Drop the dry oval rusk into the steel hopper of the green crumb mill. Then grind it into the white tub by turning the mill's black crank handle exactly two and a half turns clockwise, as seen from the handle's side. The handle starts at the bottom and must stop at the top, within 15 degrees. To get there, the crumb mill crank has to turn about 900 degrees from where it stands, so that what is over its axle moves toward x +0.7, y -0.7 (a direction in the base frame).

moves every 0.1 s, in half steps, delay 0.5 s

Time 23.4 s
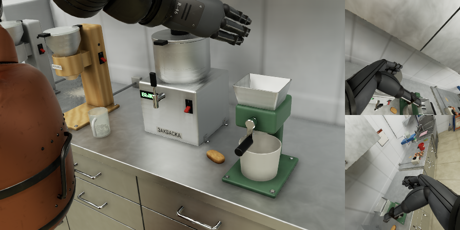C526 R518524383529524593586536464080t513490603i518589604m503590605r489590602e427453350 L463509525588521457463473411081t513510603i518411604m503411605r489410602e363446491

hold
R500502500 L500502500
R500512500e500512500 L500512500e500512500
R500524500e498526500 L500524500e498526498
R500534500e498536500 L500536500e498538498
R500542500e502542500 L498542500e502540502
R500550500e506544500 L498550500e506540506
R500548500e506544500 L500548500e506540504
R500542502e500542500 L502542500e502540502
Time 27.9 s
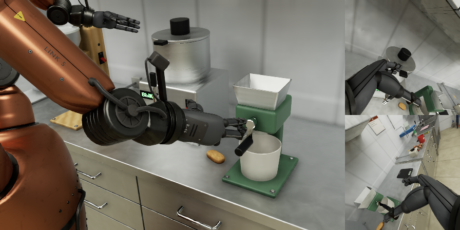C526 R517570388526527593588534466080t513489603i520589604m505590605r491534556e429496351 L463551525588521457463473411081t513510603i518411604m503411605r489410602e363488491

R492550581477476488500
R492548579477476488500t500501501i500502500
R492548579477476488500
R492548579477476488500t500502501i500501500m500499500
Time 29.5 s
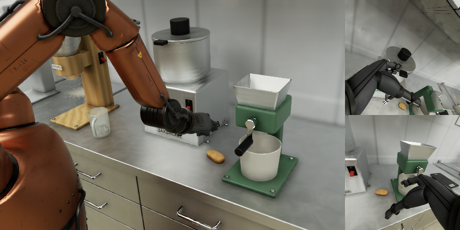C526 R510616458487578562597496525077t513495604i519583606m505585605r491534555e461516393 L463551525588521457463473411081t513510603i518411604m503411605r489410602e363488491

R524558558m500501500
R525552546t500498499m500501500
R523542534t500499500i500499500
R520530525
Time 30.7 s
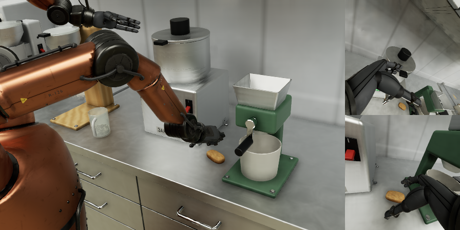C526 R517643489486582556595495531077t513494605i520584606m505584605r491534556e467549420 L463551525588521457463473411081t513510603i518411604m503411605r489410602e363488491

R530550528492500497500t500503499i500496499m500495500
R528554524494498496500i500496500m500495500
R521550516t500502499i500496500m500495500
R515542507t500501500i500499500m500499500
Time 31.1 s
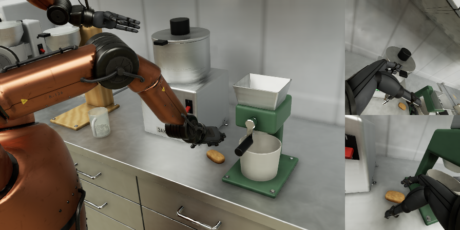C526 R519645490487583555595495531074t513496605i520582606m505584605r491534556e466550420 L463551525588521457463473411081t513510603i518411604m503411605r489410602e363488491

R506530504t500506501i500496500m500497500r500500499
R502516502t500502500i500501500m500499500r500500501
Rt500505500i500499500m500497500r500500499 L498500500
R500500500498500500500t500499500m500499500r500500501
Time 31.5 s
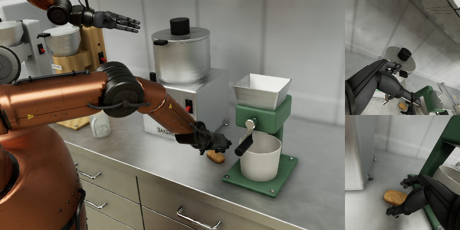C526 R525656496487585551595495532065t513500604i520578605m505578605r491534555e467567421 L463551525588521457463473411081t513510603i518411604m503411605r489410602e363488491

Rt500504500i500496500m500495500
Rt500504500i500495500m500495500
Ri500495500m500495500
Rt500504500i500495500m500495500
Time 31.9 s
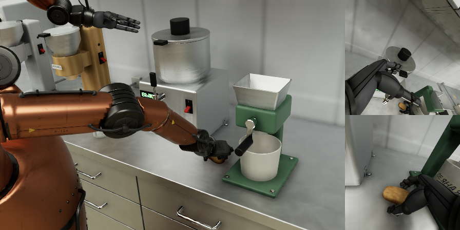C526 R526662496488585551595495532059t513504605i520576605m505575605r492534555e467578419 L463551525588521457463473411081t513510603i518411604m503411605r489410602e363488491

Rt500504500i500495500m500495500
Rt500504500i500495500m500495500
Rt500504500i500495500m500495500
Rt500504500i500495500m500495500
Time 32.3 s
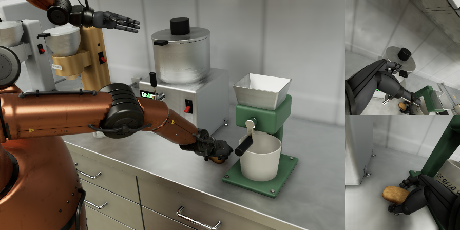C526 R526662496487586550595495532051t513507605i520572605m505570605r491534556e467578419 L463551525588521457463473411081t513510603i518411604m503411605r489410602e363488491

Rt500504500i500495500m500495500
Rt500499500i500495500m500499500
Ri500495500
Ri500495500m500501500
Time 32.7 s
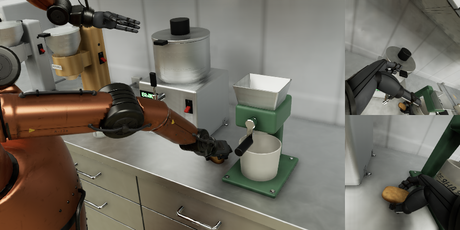C526 R526662496488586550595495532041t513512605i520566605m505564605r491534556e467578420 L463551525588521457463473411081t513510603i518411604m503411605r489410602e363488491

Ri500494500
Rt500504499i500499499m500498499
Rt500507499m500497499r500500498
Rt500508499i500499499m500497499
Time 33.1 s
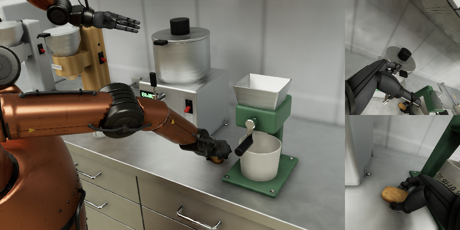C526 R526662496488586550595495532035t513512605i520559605m505562606r491534556e467578420 L463551525588521457463473411081t513510603i518411604m503411605r489410602e363488491

Rt500505500r500500497
Ri499497500
Rm500497500r500500498
R500496500r500501498
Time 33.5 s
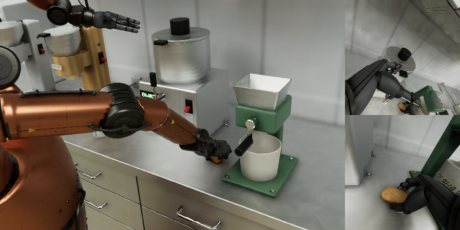C526 R526662496487586550595495532034t513512604i520557605m505561605r491534556e467578420 L463551525588521457463473411081t513510603i518411604m503411605r489410602e363488491

R500484500
R500468500
R498448500
R498434498500502500500
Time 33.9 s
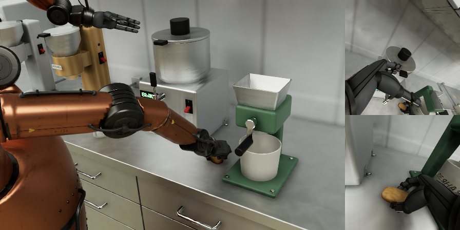C526 R526662496487586550595495532032t513514604i520557605m505561605r492534552e467578420 L463551525588521457463473411081t513510603i518411604m503411605r489410602e363488491

R500418498500504500500
R498406500500506500500t500505499i500497499m500498499
R498398500498506500500
R498398500498508500500
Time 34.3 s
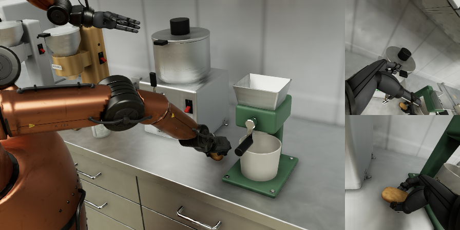C526 R526657496488586550595495532032t513514605i520557605m505560605r491535551e467574420 L463551525588521457463473411081t513510603i518411604m503411605r489410602e363488491

R498398498498510500500
R498398500498510500500
R498398500498510500500
R498398500498512500500
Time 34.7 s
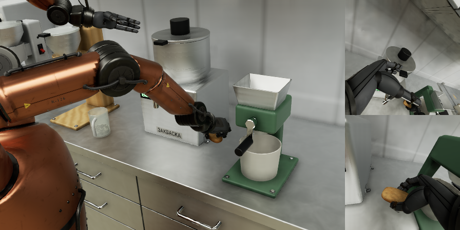C526 R526639496490586551596495529031t513514604i520556605m505559605r491535551e466555422 L463551525588521457463473411081t513510603i518411604m503411605r489410602e363488491

R500398500498512500500
R500398500498510500500
R502398498498510500500e475452484
R508400493498512500500e479458482
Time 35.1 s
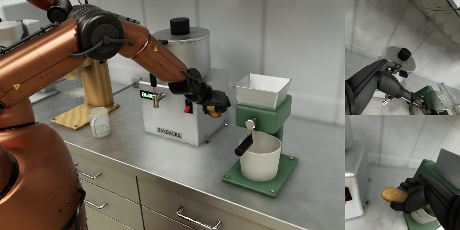C526 R526616496493586550598495521030t513514604i520556605m505559605r491535551e460536424 L463551525588521457463473411081t513510603i518411604m503411605r489410602e363488491

R523406480496512498500e490470477
R538418467498512498500
R557444452498510500500
R570468443498510500500
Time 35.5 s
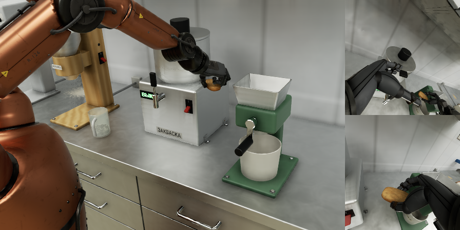C526 R526593496498587550599495513030t513515604i520556605m505559605r491535551e453522423 L463551525588521457463473411081t513510603i518411604m503411605r489410602e363488491

R578492438498510500500
R576510438500508500500
R568530445500508500500
R559546454500506498500
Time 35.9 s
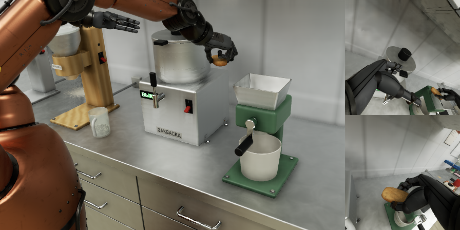C526 R533574491503588548600495504030t513515604i520556605m505559605r491535551e450515418 L463551525588521457463473411081t513510603i518411604m503411605r489410602e363488491

R538556469
R519558485
R506546496
R500532498t501504500i500498500
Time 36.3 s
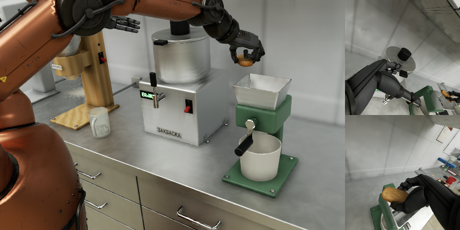C526 R549574477506588547600495497030t513515604i520556605m505559605r491535551e458520411 L463551525588521457463473411081t513510603i518411604m503411605r489410602e363488491

R498516500t500501500i500499500m500499500
R498504500t500499500i500501500m500501500
Rt500497500i500503500m500504500
Rt500495500i500505500m500506500
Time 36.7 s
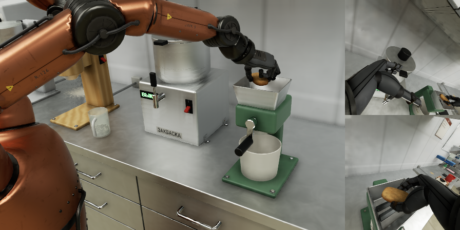C526 R556586471507588547600495495030t513515604i520556605m505559605r491535551e464528409 L463551525588521457463473411081t513510603i518411604m503411605r489410602e363488491

Rt500493500i500513500m500510500r500499502
Rt500496500r500499503
Rr500499504
hold
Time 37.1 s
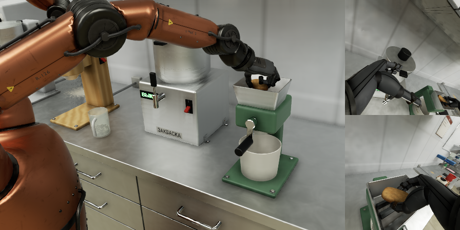C526 R556589471507588547600494495032t513513604i520557605m505560605r491535551e465530410 L463551525588521457463473411081t513510603i518411604m503411605r489410602e363488491

hold
R500496500
R500484498
R498468496
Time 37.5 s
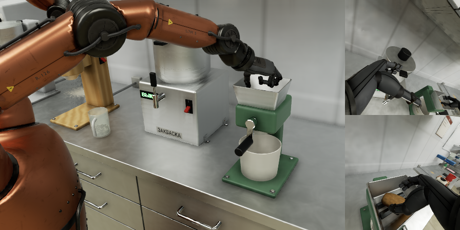C526 R556589471507588547600494495049t513508604i520569605m505570605r492534553e465530410 L463551525588521457463473411081t513510603i518411604m503411605r489410602e363488491

R491454489
R487450483
R484454477
R484466477
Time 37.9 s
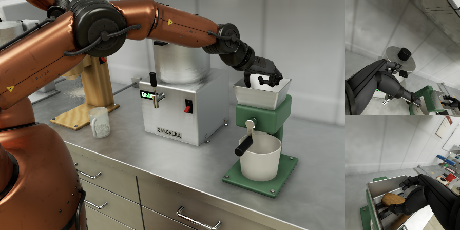C526 R556588471507588547600494495050t513508604i520570605m505570605r492534555e465530410 L463551525588521457463473411081t513510603i518411604m503411605r489410602e363488491

R491480487
hold
hold
hold
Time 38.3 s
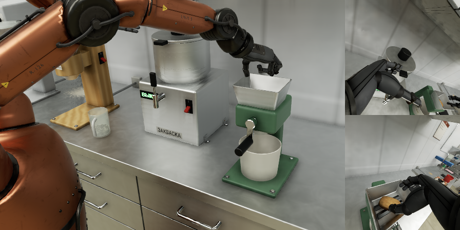C526 R554579468507588547600494495050t513508604i520570605m505570605r492534555e463524407 L463551525588521457463473411081t513510603i518411604m503411605r489410602e363488491

hold
R498500498t500498501i500503501m500501501r500500501
Rt500493501i499509501m499506501r500499512
Rt500487500i498512500m499513501r499510534
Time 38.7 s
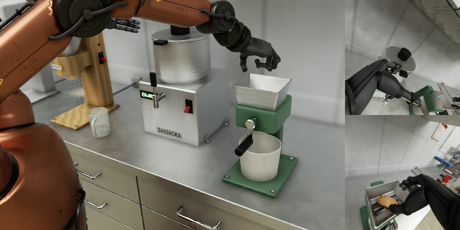C526 R553575466507588547600494495050t513508604i520570605m505570605r492534555e460519404 L463551525588521457463473411081t513510603i518411604m503411605r489410602e363488491

Rt500485498i498514498m498516500r498535544
Rt500489498i499510498m499513499r498556532
Rm499507499r499542514
Rr500522500
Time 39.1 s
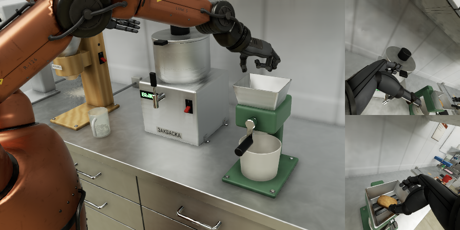C526 R552575466507588547600494495053t513506605i520573606m505571605r492533556e460519404 L463551525588521457463473411081t513510603i518411604m503411605r489410602e363488491

Rr500509498
hold
R496500494500502500500t500502501i500495502m500499500r500498499
R487500481502504500500t500516504i499487503m500495501
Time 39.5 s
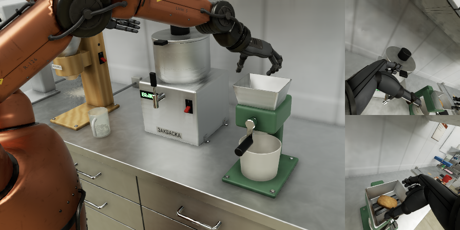C526 R552575466507588547600494495080t513491604i518588604m504588606r489575604e460519404 L463551525588521457463473411081t513510603i518411604m503411605r489410602e363488491

R475502464504508500500t500507501i500493501m500492500r500493500
R464506449504512500500t500507500i500492499m500489500r500495500
R455510437506516500500t500506499i500493499m500489500r500488500
R451516427510520501500t500508499i500491499m500488500r500488500
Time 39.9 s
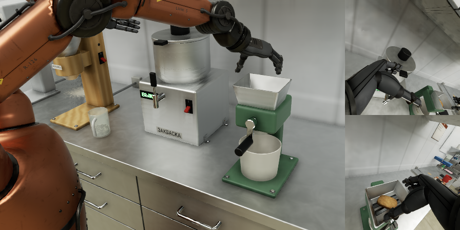C526 R552575466507588547600494495080t513489603i518589604m503590605r489589602e460519404 L463551525588521457463473411081t513510603i518411604m503411605r489410602e363488491

R448526424510522501500t500510500i500496500m500490500r500489500
R451544427510524499500t500503500i500495500m500495500r500495500
R457562439512526499500t500504500i500497500m500497500r500497500
R469578456512526499500t500506500i500495500m500498500r500499500
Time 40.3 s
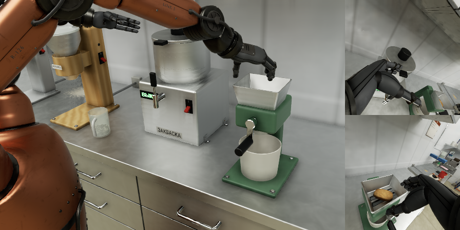C526 R546576457511587549599494488065t513500605i518577606m503579605r490581602e455511402 L463551525588521457463473411081t513510603i518411604m503411605r489410602e363488491

R480590469510526499500t500500499i500499500m500499500
R489596481510526499500t500500499e512558579
R493592488510522499500t500499500e515568573
R494584494508518499500e516566559
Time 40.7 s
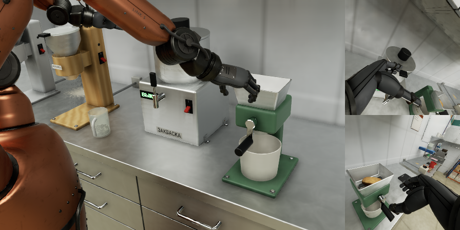C526 R536584441521582553595495470048t513509605i518569605m503569606r490569602e444502405 L463551525588521457463473411081t513510603i518411604m503411605r489410602e363488491

R494572494506516500500
R496558496504512500500
R498540496502508500500
R498518498
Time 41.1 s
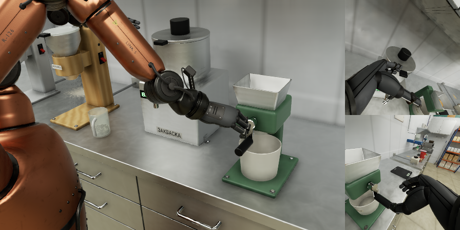C526 R532603436532577555588498452044t513511604i518567605m503568606r490568602e444510420 L463551525588521457463473411081t513510603i518411604m503411605r489410602e363488491

hold
hold
hold
R509508513t500503500i500498500m500499500r500497500
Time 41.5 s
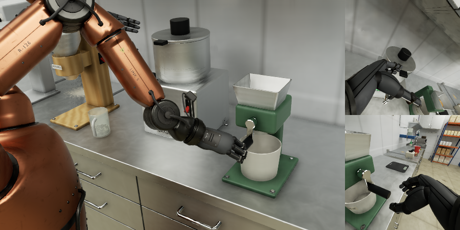C526 R531618435538575555582500443044t513511605i518567605m503568606r490568602e447523430 L463551525588521457463473411081t513510603i518411604m503411605r489410602e363488491

R520516527t500511498i500494499m500496499r500493500
R527524538t500505500i500495500m500494500r500495500
R532528548t500504500i500495500m500495500r500495500
R534530550t500501500i500499500m500499500
